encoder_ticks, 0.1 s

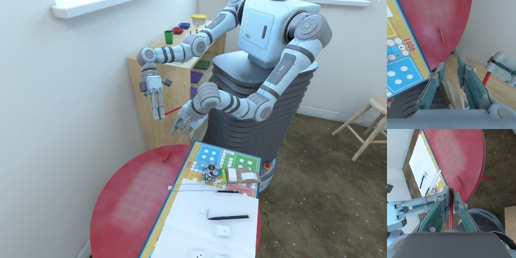R joints 62 -14 35 32 -84 3, 558 60 783, 9 65 -76, 19 -76 -62, 8. L joints 35 5 89 32 -106 -137, 502 143 748, 25 -43 -87, 47 -73 50, 28. Torso joints 195. Camera 699 658 1253, -33 -67 -67, -90 43 1
2749,1888,2449,2407,1098,2077,8,2443,2107,3057,2407,846,495,28,195

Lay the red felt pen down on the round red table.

2749,1887,2450,2406,1098,2078,0,2433,2145,3092,2553,853,480,28,195
